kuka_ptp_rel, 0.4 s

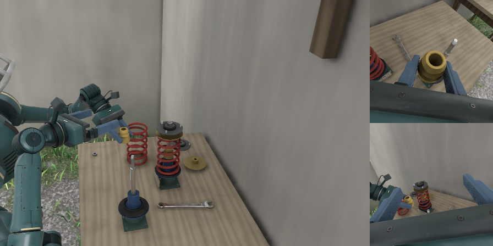R joints 67 62 -13 137 -108 67 32, 405 -183 517, 84 54 -7, 55 -83 11, 110. L joints 61 29 -38 116 -116 80 14, 497 32 314, 50 -64 -58, -78 -62 1, 43. Torso joints 301. Base. Camera 362 -1066 1005, 27 83 -49, 96 -28 6

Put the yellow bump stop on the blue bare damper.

R: PTP_REL {A1 0.07, A2 -0.06, A3 -0.09, A4 0.03, A5 -0.08, A6 0.05, A7 0.05}
L: PTP_REL {A1 6.59, A2 -12.65, A3 -7.01, A4 -8.99, A5 -7.51, A6 0.03, A7 4.61}
L: GRIP(36.8)
